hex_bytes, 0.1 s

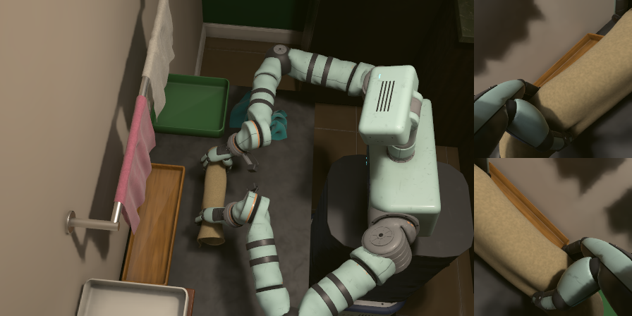R -37 1383 685, -5 99 -9, -100 -5 6, 40, tips 13 13 105, 18 66 105, 4 64 105. L -44 1384 525, -5 100 9, 100 5 -5, 39, tips 13 -16 104, 17 -66 105, 3 -69 105. Base. Camera 1471, 1 89 46, 100 -2 0

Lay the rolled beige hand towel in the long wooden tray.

800800800800800800B17800800800800800800800800800800800800800800800B4280080080080080080080080C803800800800
